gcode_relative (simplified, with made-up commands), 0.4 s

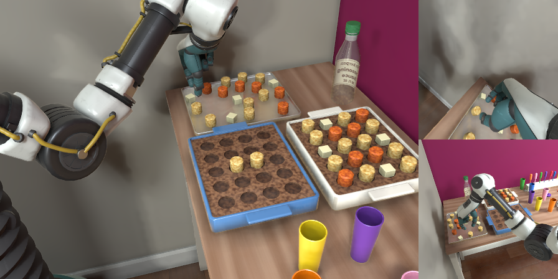R 564 -171 72, -1 0 -100, 45 89 0, 14, tips 15 27 124, 15 67 125, 6 43 74, -10 40 66, -21 39 59. Base. Camera 71 -700 487, 55 56 -61, 67 -74 -8

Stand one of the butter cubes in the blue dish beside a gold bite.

G91 G1 X20.2 Y36.1 Z-18.7 A-0.3 B0.0 C-0.3 S13.3
